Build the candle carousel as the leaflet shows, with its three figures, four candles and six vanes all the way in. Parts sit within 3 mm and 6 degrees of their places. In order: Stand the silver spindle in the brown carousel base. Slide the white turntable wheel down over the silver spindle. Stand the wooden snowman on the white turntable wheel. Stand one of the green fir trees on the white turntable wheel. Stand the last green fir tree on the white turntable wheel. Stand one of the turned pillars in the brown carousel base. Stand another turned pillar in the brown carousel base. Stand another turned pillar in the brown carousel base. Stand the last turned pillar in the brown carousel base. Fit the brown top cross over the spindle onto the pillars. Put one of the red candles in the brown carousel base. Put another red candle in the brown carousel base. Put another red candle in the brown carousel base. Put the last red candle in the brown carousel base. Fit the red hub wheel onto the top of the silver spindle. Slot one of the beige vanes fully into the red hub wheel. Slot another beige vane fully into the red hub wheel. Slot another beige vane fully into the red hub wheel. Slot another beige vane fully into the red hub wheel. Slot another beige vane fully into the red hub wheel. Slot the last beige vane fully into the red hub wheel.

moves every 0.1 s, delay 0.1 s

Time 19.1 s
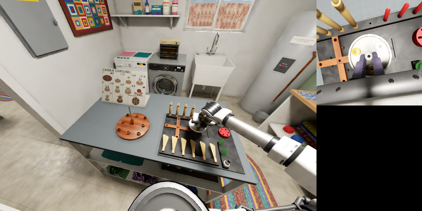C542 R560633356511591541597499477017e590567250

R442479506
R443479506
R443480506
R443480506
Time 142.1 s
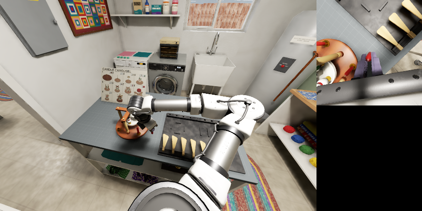C542 R486628342523595520566500424011e561562311

R438504489500505500500e441502537
R438504491500504500500e438504532
R438505497500504500500e437506527
R440505504500504500500
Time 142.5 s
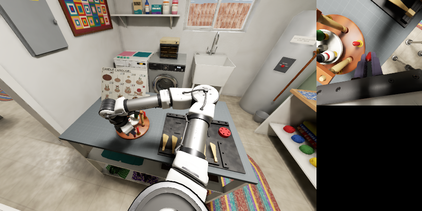C542 R461629338525595518560499420011e536563328

R449506516500504501500
R459506527501503501500
R471507538501503501500
R479509544
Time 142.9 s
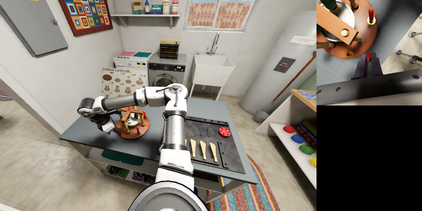C542 R439632343526595516555499417011e513566334

R487508538501502500500
R493506527501501500500
R498503514
hold
